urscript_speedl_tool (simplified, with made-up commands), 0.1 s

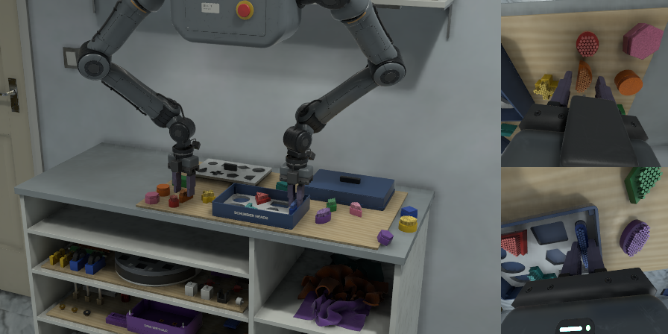R 148 877 2076, 0 100 -1, 92 0 -38, 17. L -213 885 2193, 0 100 0, -82 0 58, 47. Base. Camera 928, 0 34 94, 100 -1 0

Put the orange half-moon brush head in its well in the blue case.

right: speedl(in_tool([-0.002, 0.001, 0.015, 0.00, 0.00, 0.00]), a=5)
right: rq_move(255)
left: speedl(in_tool([0.001, 0.000, 0.012, 0.00, 0.00, 0.00]), a=5)
left: rq_move(237)
set_base([0.000, 0.000, 0.00])
